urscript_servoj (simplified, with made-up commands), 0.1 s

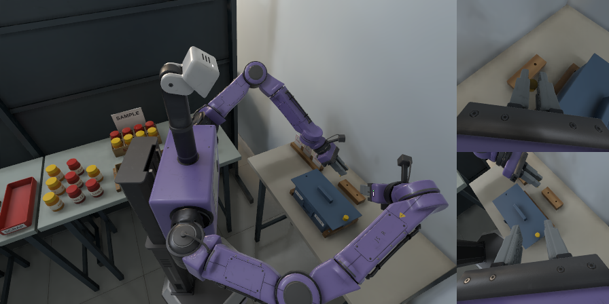R joints 93 31 115 67 81 105 -79, 608 -82 312, 4 67 -74, 100 -6 0, 38. L joints 131 32 27 102 36 8 89, 650 154 126, 68 -40 -62, -51 -86 0, 16. Torso joints 737. Base. Camera 202 -537 934, -3 71 -70, 100 1 -3
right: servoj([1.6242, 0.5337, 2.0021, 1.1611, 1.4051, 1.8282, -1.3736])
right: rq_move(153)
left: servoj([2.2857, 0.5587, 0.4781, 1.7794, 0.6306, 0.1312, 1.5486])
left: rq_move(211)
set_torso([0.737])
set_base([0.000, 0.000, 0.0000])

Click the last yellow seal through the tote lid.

right: servoj([1.6246, 0.5329, 2.0017, 1.1602, 1.4043, 1.8277, -1.3733])
left: servoj([2.4724, 0.6650, 0.3890, 2.0031, 0.6092, 0.0923, 1.5008])
left: rq_move(254)
set_base([0.000, 0.000, -0.0001])
